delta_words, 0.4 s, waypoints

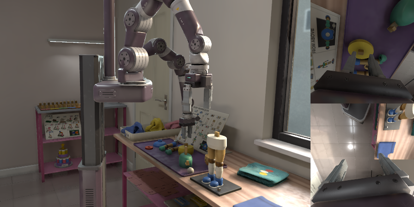R 158 165 1012, 0 100 0, 78 0 63, 94. L 210 483 1763, 0 100 -1, -85 -1 -52, 37. Base. Camera 606, 0 15 99, 100 -1 0

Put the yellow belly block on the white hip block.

R near 1 ccw 1 L left 1 down 11 away 9 cw 1 B500500500
